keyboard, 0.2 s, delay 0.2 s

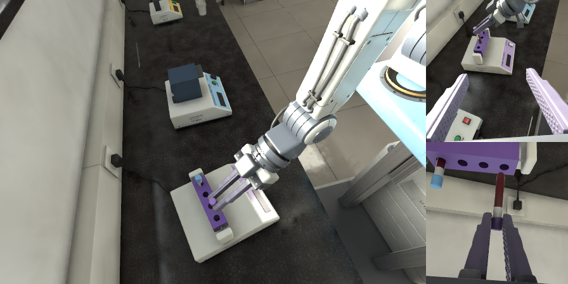R -46 452 151, -71 62 -33, 43 0 -90, 14. L 217 286 -65, -51 55 66, 79 0 61, 80. Camera 1485, -10 83 55, 99 12 0

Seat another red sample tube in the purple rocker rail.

R> a1 f8 s1 j1 x14
